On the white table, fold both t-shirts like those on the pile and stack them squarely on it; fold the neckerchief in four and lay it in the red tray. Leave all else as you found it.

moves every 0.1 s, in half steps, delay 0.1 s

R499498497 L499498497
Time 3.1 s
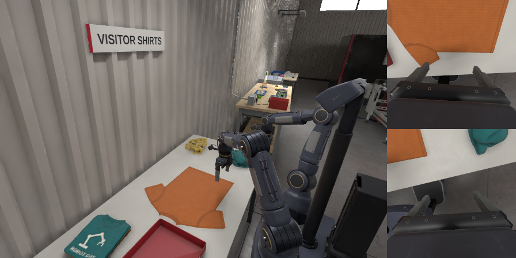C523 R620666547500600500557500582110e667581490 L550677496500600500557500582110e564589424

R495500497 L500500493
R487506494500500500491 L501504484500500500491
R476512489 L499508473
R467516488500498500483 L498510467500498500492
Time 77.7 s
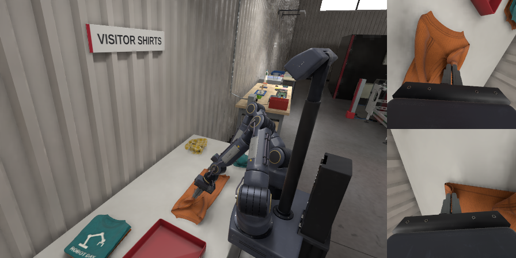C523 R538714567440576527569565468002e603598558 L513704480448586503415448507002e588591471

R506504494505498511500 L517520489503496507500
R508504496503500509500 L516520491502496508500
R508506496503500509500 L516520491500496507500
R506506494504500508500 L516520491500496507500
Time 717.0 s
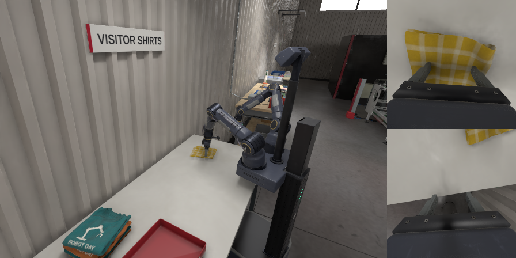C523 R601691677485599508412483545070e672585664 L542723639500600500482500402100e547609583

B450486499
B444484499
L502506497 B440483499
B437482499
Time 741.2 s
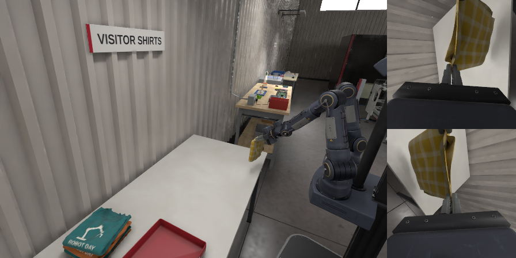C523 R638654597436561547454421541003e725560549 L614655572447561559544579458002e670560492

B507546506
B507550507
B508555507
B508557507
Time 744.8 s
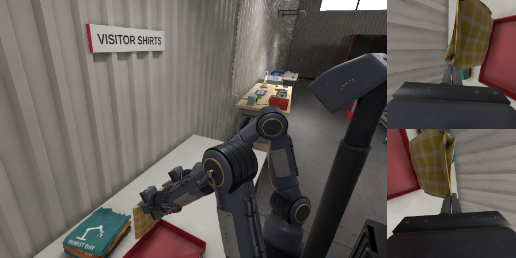C523 R476654439429561535448421533003e569560407 L456655411438561550551579467002e525560341

hold
hold
hold
hold
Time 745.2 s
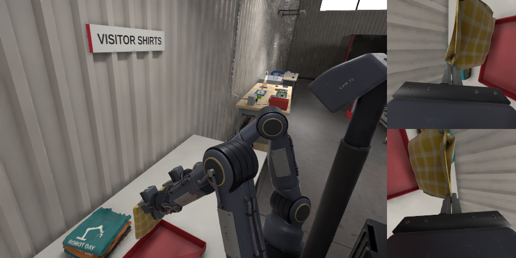C523 R476654439429561535448421533003e569560407 L456655411438561550551579467002e526560342

hold
hold
hold
hold
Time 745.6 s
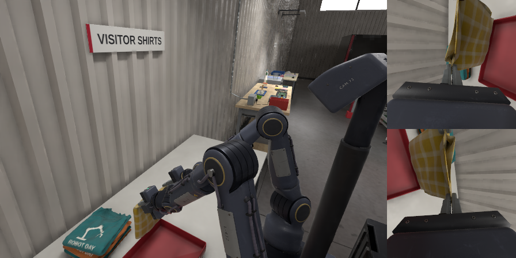C523 R476654439429561535448421533003e569560407 L456655411438561550551579467002e526560342

hold
hold
R501498496 L499498494
R496500492498498499500 L494498487499498497500
R490500486 L492500480
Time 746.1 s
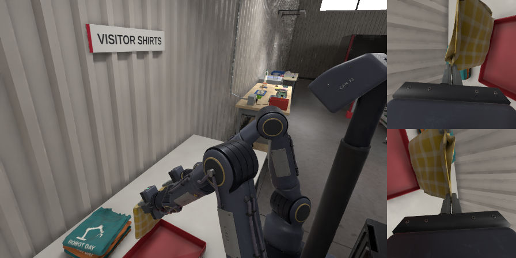C523 R476654439429561535448421533003e569560407 L456655410438561549551579467002e525560341

R488502482500496500500 L490502479499498497500
R485506476500496500500 L488506475498496499500
R482508476498496499500 L487508472498494499500
R482510476499496497500 L487510472
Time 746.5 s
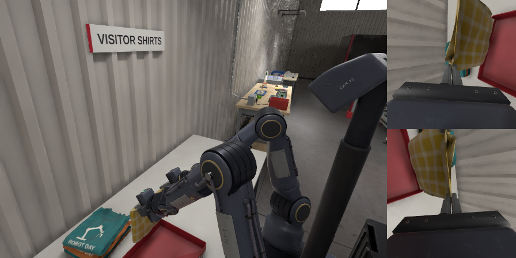C523 R472655435429562533447422532003e566561405 L453656406438562547553578467002e523560339

R484512477499496497500 L488512475499496497500
R487516479499496497500 L488516478
R491518484 L494518484499498497500
R495520489497498498500 L496520488
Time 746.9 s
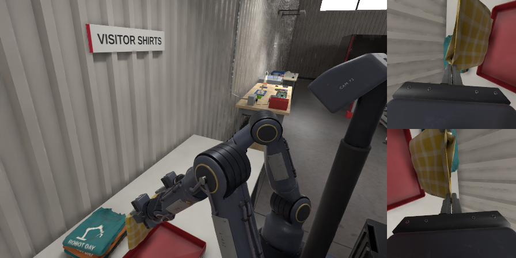C523 R469658431429563531444423531003e562563402 L450659401438564546555577469002e519561337

R498522492 L499522490498500499500
R500528493498500496500 L498528492497500498500
R500534493 L499534494498500496500
R499536494499500497500 L499536494498500496500
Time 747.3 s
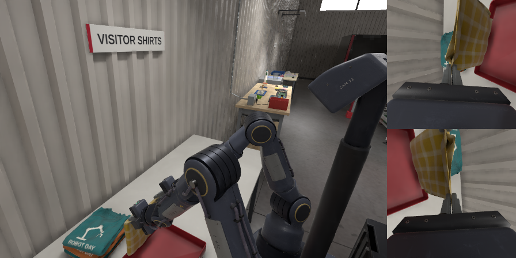C523 R468665429430566529442425532003e557565404 L449666399439565544557575468002e514563338

R501534496498500496500 L501534496498500496500
R505528496 L506530494
R511526495498500499500 L512528493499500497500
R514526493498500499500 L514526493
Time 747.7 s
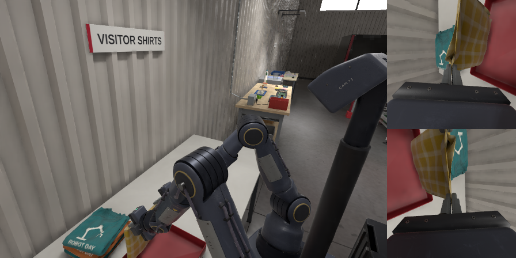C523 R468671428432567529441426532003e553568407 L449672398440567544559574467002e509566340

R518524491499500497500 L517524492498500499500
R521522490499500497500e493506514 L519522489498500499500
R522520488 L521520487499500497500
R524520489497500498500 L522518488499500497500
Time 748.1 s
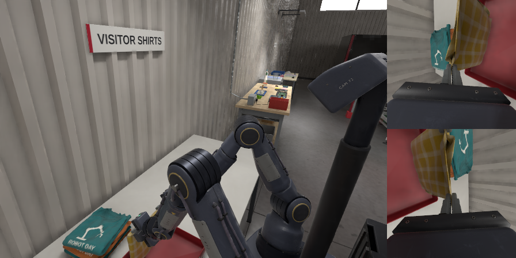C523 R471676426433568528440427533003e552569410 L453678396441568543559573466002e506568341

R523520487498500496500 L525518488498500496500
R525520488 L526520486e490506501
R526520486499500497500 L526520486498500496500e487508501
R525520488498500496500 L523522487
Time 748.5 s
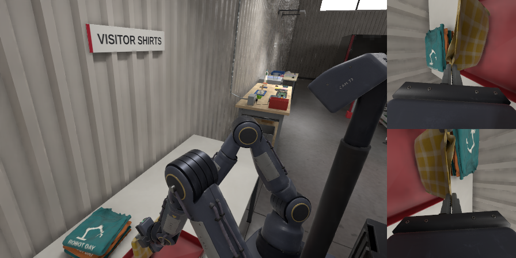C523 R476681423434570528439429534003e550570411 L458682393442570542561571466002e505569341

R523522487496500495500 L523522487498500496500
R523524487496500495500 L524524485496500495500
R523524487498500496500 L523524487496500495500
R525524488499500494500 L525524488496500495500
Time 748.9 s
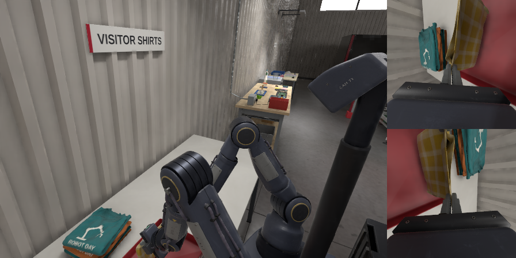C523 R481686421436572526437431536003e548572411 L462687390445573541563569464002e503570343

R522522488497500493500 L522522488499500494500
R519520489496500495500 L519520489499500494500
R517518492498500496500 L517518489498500496500
R513514494498500496500 L513514494497500498500
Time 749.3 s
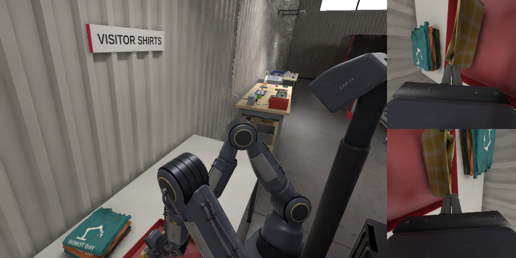C523 R485691418439575525434434537003e546573411 L466692388447575540566566463002e501572345

R511508495 L511508495497500498500
L507502497
R504500498
hold
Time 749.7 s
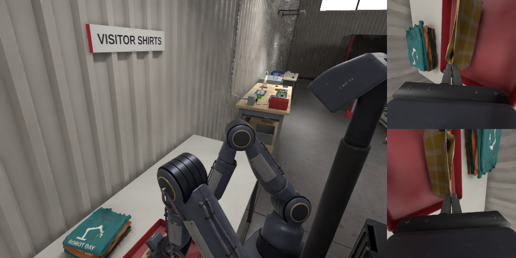C523 R486693418440576524433436537003e546574411 L468694387448576539567564462002e501573346

hold
R504500498498500499500 L504502498501500498500
R508502496499500497500 L508504496
R512504493498500496500 L512506493499500497500
R514508493498500496500 L516508494498500496500
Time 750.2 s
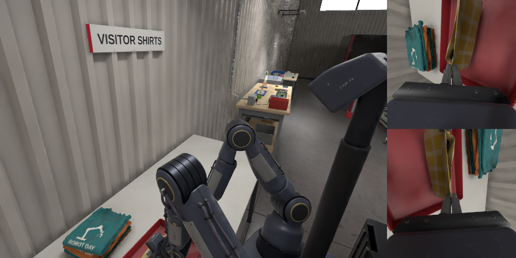C523 R487693417441577524432437538003e546574411 L469694387449577539567564462002e500573346

R518510491496500495500 L520512492496500495500
R522514488497498493500 L522514488497500493500
R522514488497498493500 L523516487496500492500
R522516488496500492500 L523516487496500492500
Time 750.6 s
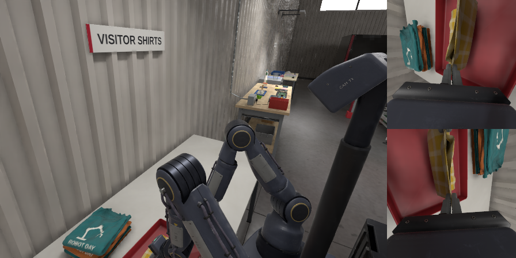C523 R491696415444580521430440539003e545574411 L473697385452580537570560461002e500574347

R522516488496502492500 L522516488496500492500
R522516488496500492500 L521516487496500492500
R521518487495500489500 L521518487494500491500
R522518488495500489500 L522518488495500489500
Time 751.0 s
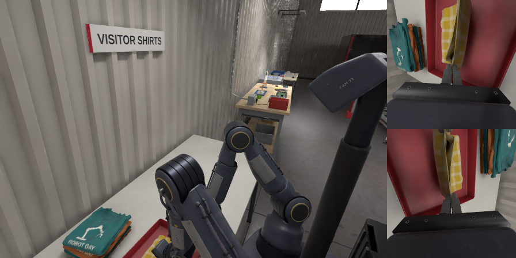C523 R495699413449584519427446541003e544575410 L477701382457583534573555459002e499575348

R521518487494500491500 L522520488495500489500
R522520488494500491500e493510510 L522520488495500489500
R521520490495500489500e491510506 L519520489494500491500
R519520489495500489500e490508501 L519520489494500491500
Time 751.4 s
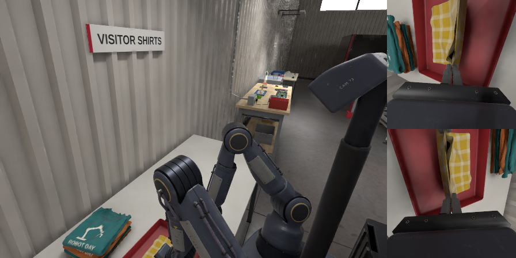C523 R499704410455588516423453543003e543577410 L481706380463588531577547457002e498577350

R518520491494500491500e488510499 L519520489495500489500
R518520491494500491500e490510501 L519520489495500489500
R518520491494500491500 L518520491496500492500
R519520489496500492500 L521520490496500492500
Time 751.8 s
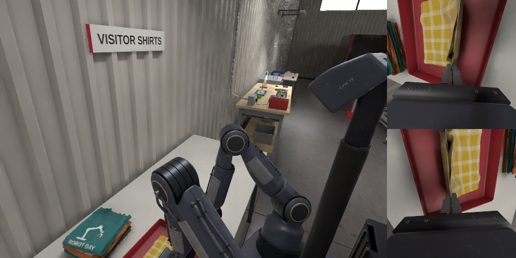C523 R503708408461591512420460545003e540579411 L485710378470591527580540455002e495580352

R518520491496500492500 L518520491496500492500
R517520489496500492500 L517520489496500492500
R514518493496500492500 L514518493496500492500
R512514493497500493500 L512514493497500493500
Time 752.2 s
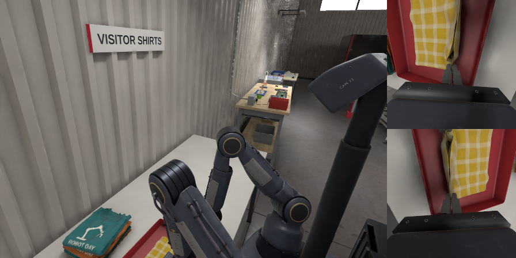C523 R506713406466594509418466546003e538581411 L488715376475594525582534454003e493583353

R511510495498500496500 L509510494498500496500
R508506496 L508508496
L504504498498500499500
hold
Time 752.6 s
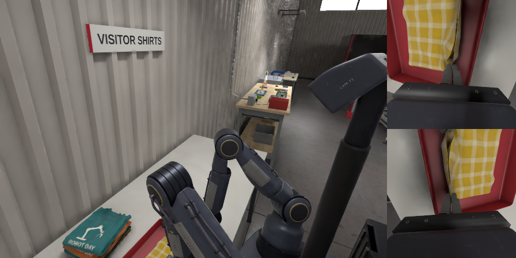C523 R508715405469595508417469546003e537583411 L490717375477594524583532454003e492584354

L501500498
hold
R503500499500500500510 L503500499500500500510
R502500501500500500509 L501500498500500500509
R500498500500500500515 L500500500500500500515
R499496502 L497500501
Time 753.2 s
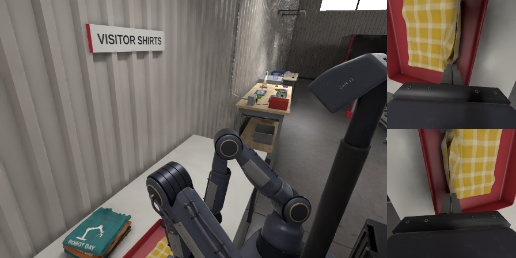C523 R508715405469595508417469546010e537583411 L490717375477594524583532453004e492584354

R496496502 L497498501
L497496501
R499498502 L498496503
R500494500 L499494502
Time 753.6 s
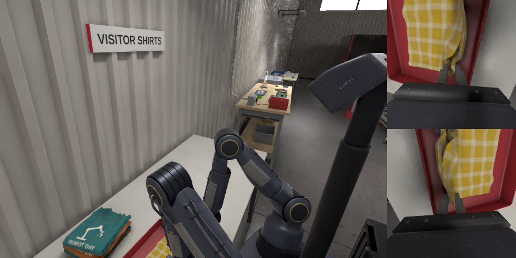C523 R507715406469595508417469546018e537582410 L489717375477595524583531453018e493584354

R503490499 L504492498
R507486497 L506486494
R508484498 L506482494
R508480498 L505480496e513480487
